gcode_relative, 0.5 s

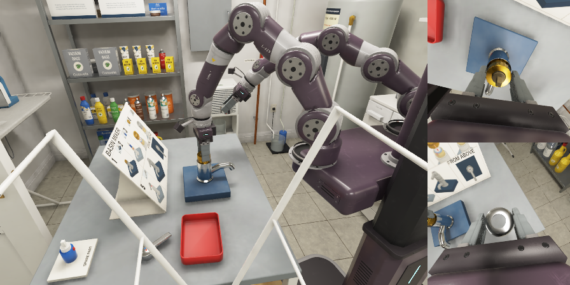R 553 250 227, 31 58 -75, 88 -47 0, 54. L 344 428 146, 0 0 -100, 100 -7 0, 49. Base. Camera -393 651 643, 81 -29 -50, -35 -94 -3

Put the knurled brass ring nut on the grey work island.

T1 G91 G1 X0.0 Y0.0 Z0.0 A0.0 B0.0 C0.0 S44.6
T2 G91 G1 X0.0 Y0.0 Z0.0 A-0.3 B-0.1 C59.4 S38.8
